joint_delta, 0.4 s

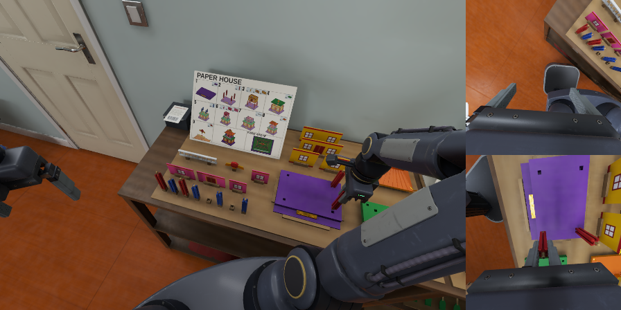R joints 18 -1 -28 123 -20 45 -90, 241 -437 143, 0 1 -100, 84 -55 -1, 15. L joints -17 -8 -8 100 -21 91 9, 324 277 362, 0 0 -100, 0 -100 0, 110. Torso joints 478. Base. Camera 44 -22 726, 60 -18 -78, -29 -96 0

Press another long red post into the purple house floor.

R517523484497516472464485
